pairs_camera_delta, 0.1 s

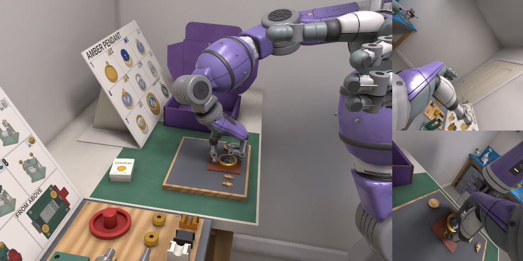R 83 70 926, -5 88 48, 99 -2 14, 32, tips 15 13 125, 15 77 125, 6 44 74, -10 40 66. L 103 -72 313, -94 14 -32, -35 -44 83, 96, tips 15 12 123, 21 -106 124, 4 -106 125, -13 -107 122. Base. Camera 540, 5 -88 -48

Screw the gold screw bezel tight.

R: position x=+0 y=+0 z=+0 rotation rx=-0.3 ry=+5.3 rz=+2.9 grip=-16 thumb thumb_x=+1 thumb_y=+8 thumb_z=-1 index index_x=+1 index_y=-8 index_z=-1 middle middle_x=+0 middle_y=+0 middle_z=-3 ring ring_x=+0 ring_y=+0 ring_z=-3 | L: position x=+0 y=+0 z=+0 | base forward=+0 left=+0 turn_left=+0.0
